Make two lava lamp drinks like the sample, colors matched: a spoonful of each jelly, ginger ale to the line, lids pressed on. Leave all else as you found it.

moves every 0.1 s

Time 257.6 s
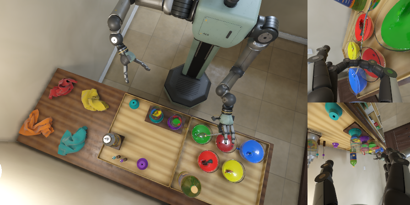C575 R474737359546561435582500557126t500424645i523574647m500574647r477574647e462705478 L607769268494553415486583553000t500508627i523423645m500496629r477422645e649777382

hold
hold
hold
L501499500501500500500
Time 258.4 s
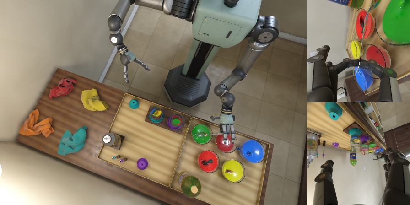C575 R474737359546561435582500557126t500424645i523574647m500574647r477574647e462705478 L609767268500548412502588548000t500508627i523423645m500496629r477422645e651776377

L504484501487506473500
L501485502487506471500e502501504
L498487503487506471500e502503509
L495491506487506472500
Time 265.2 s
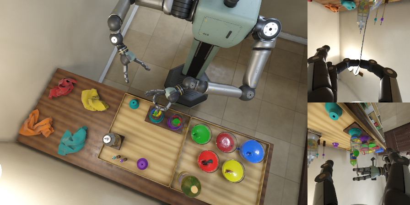C575 R474737359546561435582500557126t500424645i523574647m500574647r477574647e462705478 L498725308415506448552497415000t500508627i523423645m500496629r477422645e638739329

L483513526472500480500
L489514518482500486500
L496530510491500493500
L503534505496500499500
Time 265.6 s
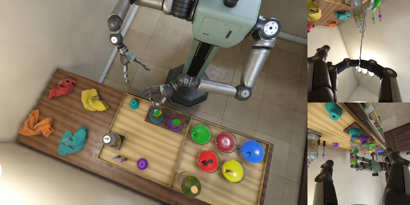C575 R474737359546561435582500557126t500424645i523574647m500574647r477574647e462705478 L494736315416508446549468419000t500508627i523423645m500496629r477422645e630734328

L511466506495503507500
L515404508493504512500e511471482
L505476503499501503500e501491495
L493572497505497492500e491522514
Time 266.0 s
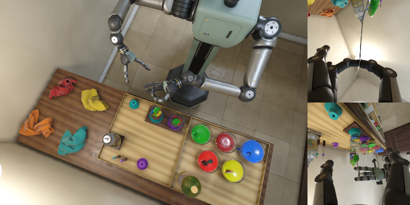C575 R474737359546561435582500557126t500424645i523574647m500574647r477574647e462705478 L497726316415501448549468419000t500508627i523423645m500496629r477422645e632730325

L498520500501500498500e497507504
L509427506495503508500e506477487
L505480502499501502500e501493496
L495573496505497492500e491523514
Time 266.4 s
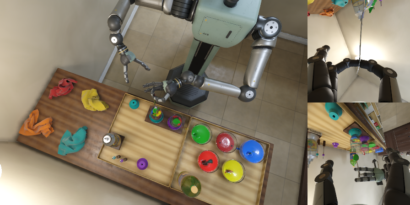C575 R474737359546561435582500557126t500424645i523574647m500574647r477574647e462705478 L496726316415501448549468419000t500508627i523423645m500496629r477422645e633729325

L499523499501499498500e496508505
L509428506495503508500e505478488
L504478503499501501500e501493496
L493580496506497490500e490525515
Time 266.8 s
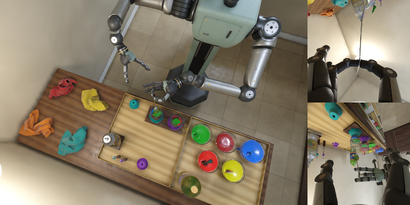C575 R474737359546561435582500557126t500424645i523574647m500574647r477574647e462705478 L496726316415501448549468419000t500508627i523423645m500496629r477422645e633729325

L490565495505496490500
L495490498
L500470501
L503488501
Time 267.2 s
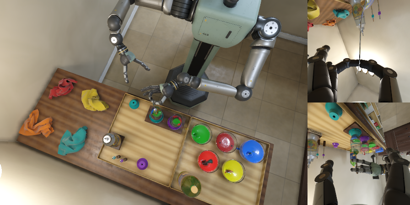C575 R473737359546561435582500557126t500424645i523574647m500574647r477574647e462705478 L493730315416507446550467420000t500508627i523423645m500496629r477422645e629732327

hold
hold
hold
L501499501
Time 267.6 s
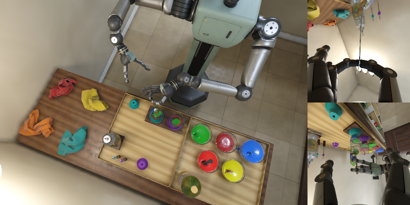C575 R474737359546561435582500557126t500424645i523574647m500574647r477574647e462705478 L494729315416508446549467419000t500508627i523423645m500496629r477422645e629732327

hold
hold
L505493496505500504500
L509486491511500508500
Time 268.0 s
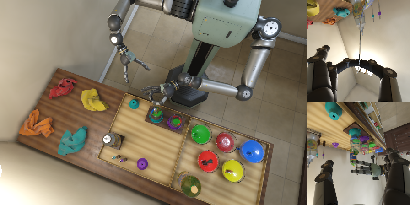C575 R474737359546561435582500557126t500424645i523574647m500574647r477574647e462705478 L495728313416507446551474418000t500508627i523423645m500496629r477422645e630733327

L516479483520500515500
L522473474528500521500
L527476467534499526500e522521510
L529484463537498528500
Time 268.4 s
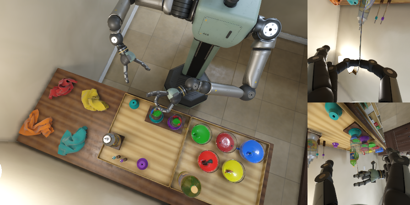C575 R474737359546561435582500557126t500424645i523574647m500574647r477574647e462705478 L504718301415504448551528419000t500508627i523423645m500496629r477422645e639740330

L529496464539498529500
L529505465540497529500
L527515467541497529500
L524522470540497528500
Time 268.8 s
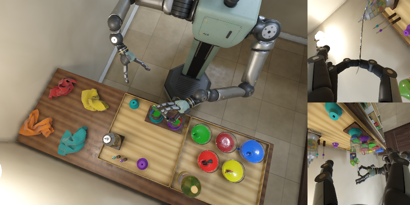C575 R474737359546561435582500557126t500424645i523574647m500574647r477574647e462705478 L515722285416502446530585457000t500508627i523423645m500496629r477422645e645752339

L521529475541497528500
L517533480541497527500e496522525
L516537485540497525500
L518535489535496521500
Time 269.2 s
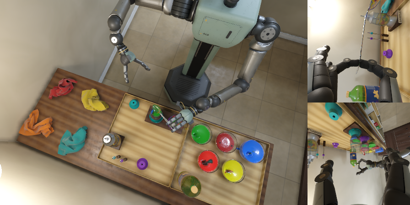C575 R474737359546561435582500557126t500424645i523574647m500574647r477574647e462706478 L521735277417504445499600508000t500508627i523423645m500496629r477422645e645762350

L530528487525494513500
L544519481515491505500
L554512477508490499500
L558510476505489496500
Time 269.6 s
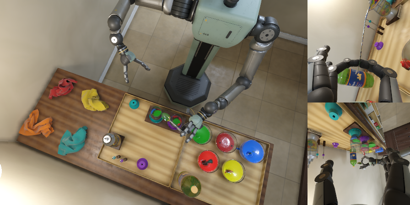C575 R474737359546561435582500557126t500424645i523574647m500574647r477574647e462706478 L541746267425512435486593534000t500508627i523423645m500496629r477422645e652767357

L558509476504489495500
L558510475504489495500
L558509475504489495500e527495499
L559510474504488495500
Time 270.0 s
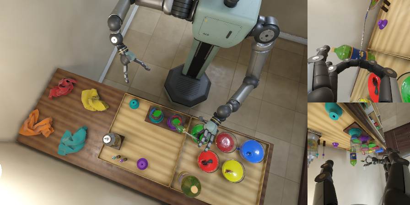C575 R474737359546561435582500557126t500424645i523574647m500574647r477574647e462705478 L566751256437522425487592537000t500508627i523423645m500496629r477422645e664766358

L557509475503489495500
L559510474504489495500
L558510475504489495500
L556509476504489496500
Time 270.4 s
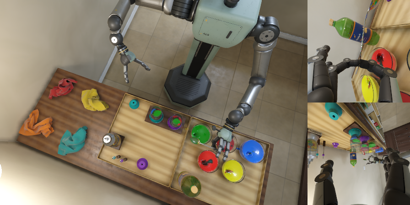C575 R474737359546561435582500557126t500424645i523574647m500574647r477574647e462705478 L590756244452530417488591540000t500508627i523423645m500496629r477422645e673764358

L545507481503491496500
L532505487502494497500e510494496
L517502493501497499500e506495497
hold
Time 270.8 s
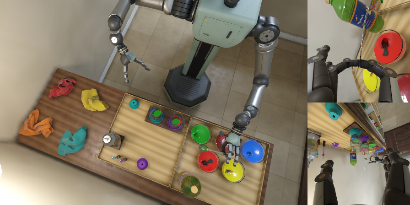C575 R474737359546561435582500557126t500424645i523574647m500574647r477574647e462705478 L602758238460534415488590542000t500508627i523423645m500496629r477422645e678761357

L501499501500499500500
hold
L501499501
hold
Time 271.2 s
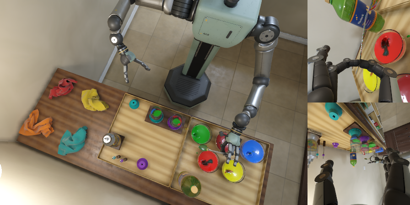C575 R474737359546561435582500557126t500424645i523574647m500574647r477574647e462705478 L602758238460534415488590542000t500508627i523423645m500496629r477422645e678761357

B502501500
B508506500
B518514500
B529521501
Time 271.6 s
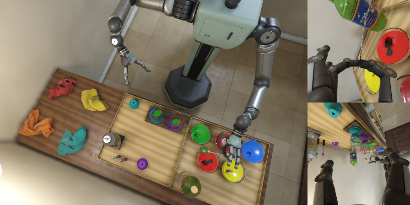C575 R475737355546560435582500557126t500424645i523574647m500574647r477574647e463705474 L603757233460534415488590541000t500508627i523423645m500496629r477422645e679761352

B538528501
B545533501
B548536501
B550537502
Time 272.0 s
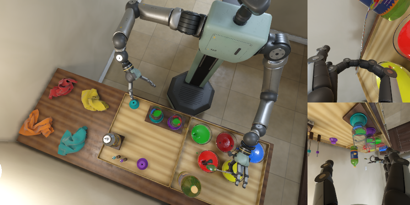C575 R483737329546561435582500558126t500424645i523574647m500574647r477574647e469705451 L612758208461534415488590542000t500508627i523423645m500496629r477422645e686761331

B549537502
B546534501
B540530501
B534525501
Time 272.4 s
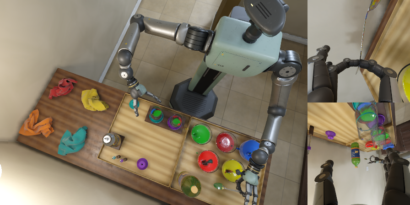C575 R491737305546561436581500558126t500424645i523574647m500574647r477574647e477705427 L620758185461534415487590542000t500508627i523423645m500496629r477422645e694761307

B524518501
B513509500
hold
hold
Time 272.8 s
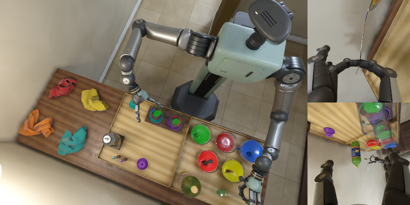C575 R492737300546561436581500558126t500424645i523574647m500574647r477574647e480706419 L622758180461534414487590542000t500508627i523423645m500496629r477422645e697761299

hold
hold
hold
hold
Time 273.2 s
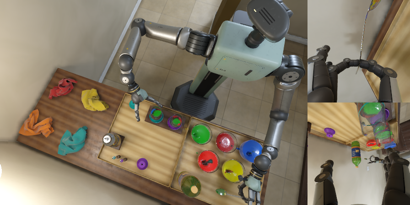C575 R492737300546561435581500558126t500424645i523574647m500574647r477574647e479705419 L621758180461534414487590542000t500508627i523423645m500496629r477422645e696761299

hold
hold
hold
hold
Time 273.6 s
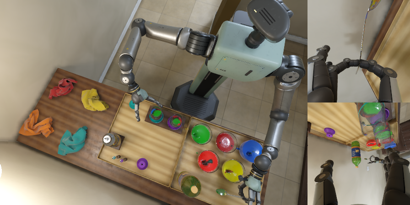C575 R492737300546561435581500558126t500424645i523574647m500574647r477574647e479705419 L621758180461534414487590542000t500508627i523423645m500496629r477422645e696761299

L500506498504500498500
L498515496509501496500
L496526492516501493500
L495534490522501490500
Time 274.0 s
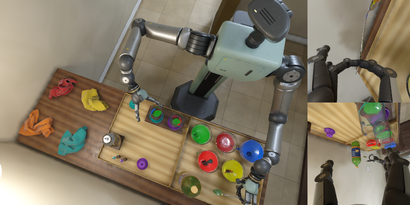C575 R492737300546561435581500558126t500424645i523574647m500574647r477574647e479705419 L620767178464551422495582556000t500508627i523423645m500496629r477422645e692760295

L494537489524501489500
L493539489524502488500
L494537490522502489500
L495536492519501491500
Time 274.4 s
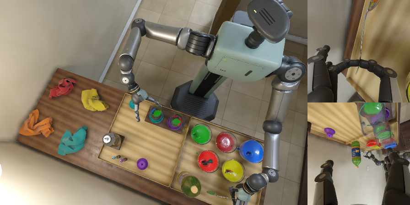C575 R492737300546561435581500558126t500424645i523574647m500574647r477574647e479705419 L616785173474579445509559580000t500508627i523423645m500496629r477422645e676751280

L498533497511500495500
L501531500505500498500
L503526501
L502521501500500500500
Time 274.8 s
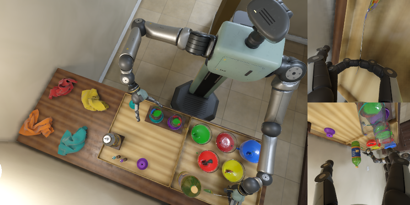C575 R492737300546561435581500558126t500424645i523574647m500574647r477574647e479706419 L616798173477584451512552585000t500508627i523423645m500496629r477422645e671747277

L502516501
L501511500
L501507500
L501505501
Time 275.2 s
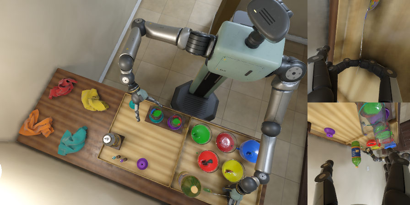C575 R492737300546561435581500558126t500424645i523574647m500574647r477574647e479705419 L616802172477584451512552584000t500508627i523423645m500496629r477422645e671748278

hold
hold
hold
L501503501t500490494m500519486
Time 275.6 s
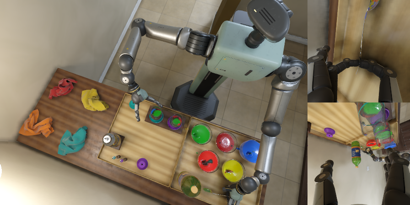C575 R492737300546561435581500558126t500424645i523574647m500574647r477574647e479705419 L616802173477584451512552585000t500508627i523423645m500496629r477422645e670748277

L501502501t500499500m500501500
L501500502t500501500
L501499502m500501500
L501498502t500501500m500502499
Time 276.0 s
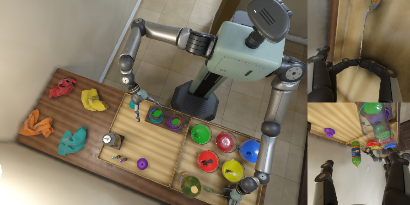C575 R492737300546561435581500558126t500424645i523574647m500574647r477574647e479705419 L616802172477584451512552585000t500510628i523423645m500493631r477422645e670748277

L501497502t500502500i500498499m500501499r500498499
Lt500506500i500497499m500496499r500497499
L501497501t500511500i500487493m500489499r500486493
L501496501t500515501i500486492m500485499r500483491
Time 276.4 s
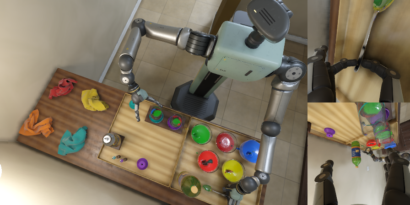C575 R492737300546561435581500558126t500424645i523574647m500574647r477574647e479705419 L616801173477584451512552584012t500517628i523416642m500487630r477414641e671748278

L501496501i500483489m500490500r500484490
L501495501t500505500i500487491m500496501r500489492
L501492500t500501500i500490492
L501485500t500498500i500494495r500493494
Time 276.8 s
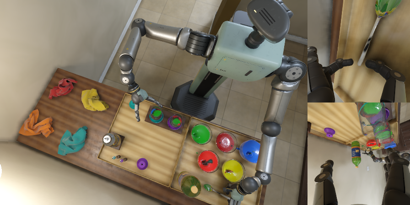C575 R492737300546561435581500558126t500424645i523574647m500574647r477574647e479705419 L616798173477584451512552584026t500524628i523400632m500480630r477401633e671748278

L501479501t500497500r500496496
L501472501i500498498r500497497
L501468501
L501472501
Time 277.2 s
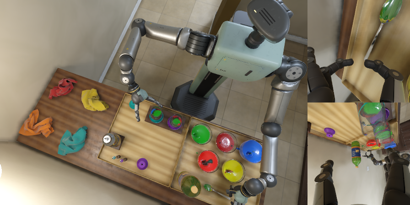C575 R492737300546561435581500558126t500424645i523574647m500574647r477574647e479705419 L616786173477584451512553584023t500522628i523398629m500481630r477398629e670747276

L501482501
L501490500
hold
hold
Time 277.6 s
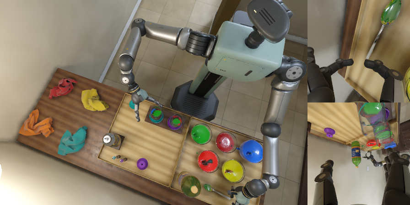C575 R492737300546561435581500558126t500424645i523574647m500574647r477574647e479705419 L615783173477584451512552584023t500521628i523398629m500481630r477397629e668745275

hold
hold
hold
Lt500500501m500500501
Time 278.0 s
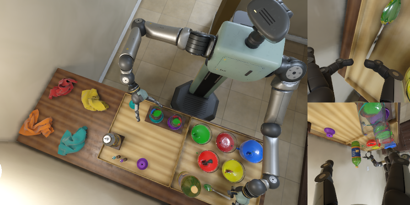C575 R492737300546561435581500558126t500424645i523574647m500574647r477574647e479705419 L615783173477584451512552584023t500521628i523398629m500481630r477397629e668745275

Lt500507508i500504504m500493507r500505504
Lt500524517i500513510m500475516r500514510
Lt500539517i500523515m500462516r500523515
Lt500546509i500524514m500458509r500523514
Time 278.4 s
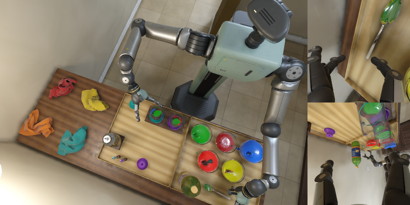C575 R492737300546561435581500558126t500424645i523574647m500574647r477574647e479705419 L615783173477584451512552584079t500548646i523413640m500451648r477413640e668745275

Li500517509r500517509
Lt500521498m500484499r500509504
Lm500491498
hold
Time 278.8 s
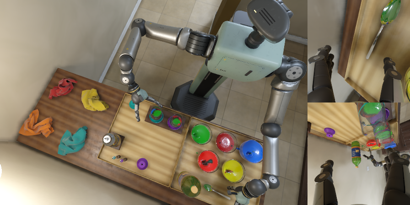C575 R492737300546561435581500558126t500424645i523574647m500574647r477574647e479705419 L615783173477584451512552584126t500575645i523425647m500428647r477426647e668745275

hold
Ri500503499r500502499
Ri500511495r500511494
Ri500514493r500519490
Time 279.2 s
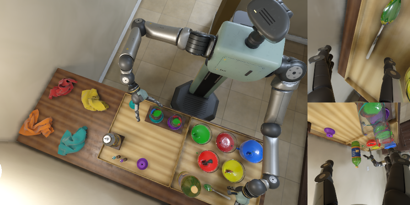C575 R492737300546561435581500558126t500424645i523580644m500574647r477580644e479705419 L615783173477584451512552584126t500576645i523426647m500426646r477426647e668745275

Ri500523485r500515492
Ri500519487r500518487
Ri500514490r500513490
hold
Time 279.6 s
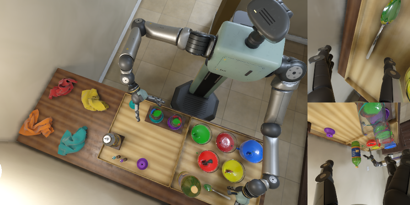C575 R492737300546561435581500558126t500424645i523602630m500574647r477600631e479705419 L615783173477584451512552584126t500576645i523426647m500426646r477426647e668745275

Ri500502498
Rr500501499
Rt500504500m500496500 L501495504498503497500
Rt500507500m500492500 L499489508495507493500
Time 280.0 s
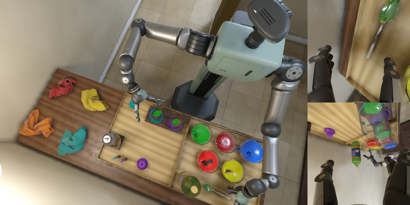C575 R492737300546561435581500558126t500427645i523599632m500571647r477602629e479705419 L615782173478584450516554583126t500576645i523426647m500426646r477426647e669746276

Rt500510500m500490500 L497480514491514488500e511500501
Rt500511499m500490499 L495472519487520483500
Rt500509499m500490499 L494469522485523480500
Rt500508500m500490500 L493470524485523479500
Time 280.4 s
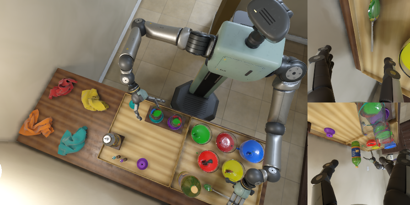C575 R492737300546561435581500558102t500439645i523599633m500558646r477603629e479705419 L613770181482577439552560561126t500576645i523426647m500426646r477426647e675747277

Rt500506500m500489500 L492475527485524479500
Rt500506500m500489500 L490484532485524478500
Rt500507500m500488500 L490491536485523479500
Rt500508500m500488500 L489494539485524479500
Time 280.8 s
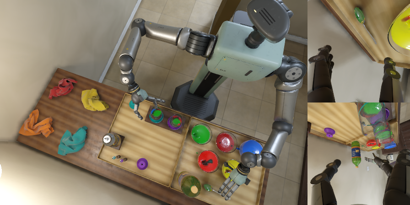C575 R492737300546561435581500558082t500445645i523599633m500545647r477603629e479705419 L608763195482567428585547522126t500576645i523426647m500426646r477426647e686746278

Rt500508500m500488500 L489494539485525479500
Rt500509500m500489500 L489493538484525479500
Rt500509500m500495500 L490489535485524479500
Rt500509500m500496500 L491485533486523480500
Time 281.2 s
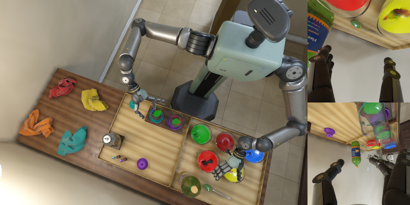C575 R492737300546561435581500558062t500454645i523599633m500534647r477603629e479705419 L603759211473555421596518480126t500576645i523426647m500426646r477426647e701738278

Rt500509500 L492485527488519483500
Rt500509500 L496489519491513488500
Rt500500499m500497500 L498493511495508494500
Rt500504499i500503498m500490498r500498502
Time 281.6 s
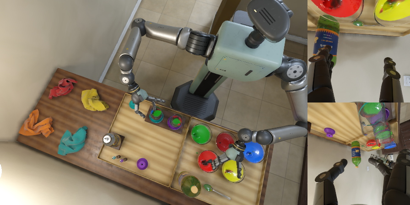C575 R492737300546561435581500558053t500461645i523599633m500532647r477603629e479705419 L601755218467550420593500462126t500576645i523426647m500426646r477426647e707730276

Rt500502500i500504496m500499500r500500499 L501499501500501500500
Rt500505500m500502500r500500499
Rt500504500r500501499
B497496500
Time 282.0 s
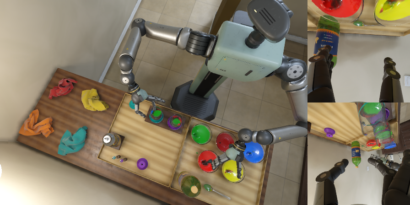C575 R492737300546561435581500558048t500465645i523602629m500531646r477603629e479705419 L601755218467550420592500462126t500576645i523426647m500426646r477426647e707729276

B489487500
B479476500
B470466499
B464459499
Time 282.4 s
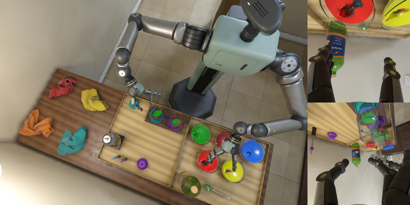C575 R485737313546561436581500558048t500466645i523603629m500532646r477603629e474706430 L594756231467550420592500462126t500576645i523426647m500426646r477426647e701730286

B462456499
B462456499
B466461499
B472469499
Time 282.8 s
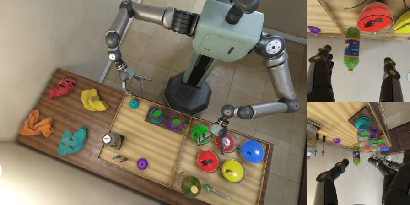C575 R472737335546560435582500558048t500466645i523603629m500532646r477603629e461705451 L581755253467550420592500461126t500576645i523426647m500426646r477426647e688730307

B481478499
B491489500
hold
hold
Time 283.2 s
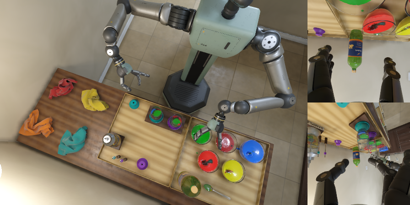C575 R470737340546561435582500558048t500466645i523603629m500532646r477603629e457705458 L578755257467550420592500461126t500576645i523426647m500426646r477426647e685729314

hold
hold
hold
hold
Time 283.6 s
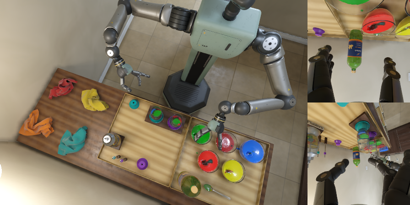C575 R470737340546561435582500558048t500466645i523603629m500532646r477603629e458705458 L578755257467550420592500461126t500576645i523426647m500426646r477426647e685730314

hold
hold
hold
L496502492498500501500
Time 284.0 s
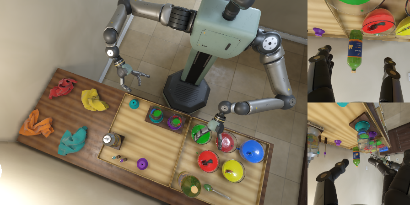C575 R470737339546561435582500558048t500466645i523603629m500532646r477603629e457705458 L578755257466550420592500461126t500576645i523426647m500426646r477426647e685730314

L490505483495500502500
L487508474493500503500
L487509468491500504500
L485510464490500504500
